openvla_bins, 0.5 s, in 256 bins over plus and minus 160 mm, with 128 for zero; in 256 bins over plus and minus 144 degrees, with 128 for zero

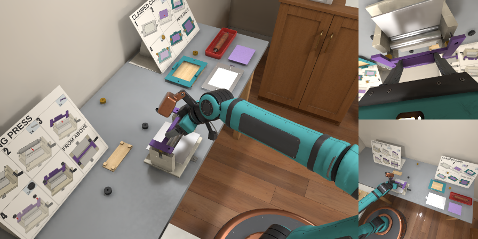R -14 23 1111, -56 30 77, -46 67 -59, 79. Camera 1795, -1 -67 -75

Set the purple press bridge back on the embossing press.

128 134 135 128 128 128 161
